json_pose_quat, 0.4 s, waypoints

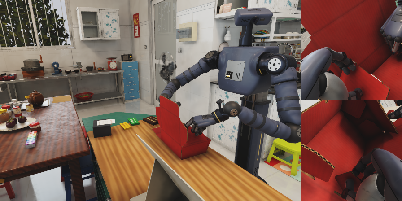R 516 -92 775, 19 0 -98, 7 100 2, 0, tips 23 39 106, 19 53 109, 6 46 61, -10 43 56, -22 42 50. L 491 97 860, 18 -34 -92, -85 41 -32, 37, tips 16 -26 124, 23 -78 125, 6 -78 124, -10 -40 62, -21 -40 56. Base. Camera 1054 769 1299, -42 -86 -29, -89 45 -3
{"right": {"position": [0.516, -0.092, 0.775], "rotation": [0.096, 0.037, 0.995, 0.006], "gripper": 0.000, "thumb": [0.023, 0.039, 0.106], "index": [0.019, 0.053, 0.109], "middle": [0.006, 0.046, 0.061], "ring": [-0.010, 0.043, 0.056], "little": [-0.022, 0.042, 0.050]}, "left": {"position": [0.491, 0.097, 0.860], "rotation": [0.008, 0.505, -0.841, 0.194], "gripper": 0.037, "thumb": [0.016, -0.026, 0.124], "index": [0.023, -0.078, 0.125], "middle": [0.006, -0.078, 0.124], "ring": [-0.010, -0.040, 0.062], "little": [-0.021, -0.040, 0.056]}, "base": [0.000, 0.000, 0.000]}

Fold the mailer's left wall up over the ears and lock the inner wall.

{"right": {"position": [0.515, -0.093, 0.758], "rotation": [0.084, 0.036, 0.996, 0.002], "thumb": [0.021, 0.059, 0.093], "index": [0.025, 0.032, 0.092], "middle": [0.006, 0.045, 0.063], "little": [-0.021, 0.042, 0.051]}, "left": {"position": [0.487, 0.102, 0.857], "rotation": [0.010, 0.518, -0.837, 0.172], "gripper": 0.059, "thumb": [0.015, -0.012, 0.124], "index": [0.024, -0.083, 0.125], "middle": [0.006, -0.082, 0.126], "ring": [-0.010, -0.040, 0.066], "little": [-0.021, -0.039, 0.058]}}
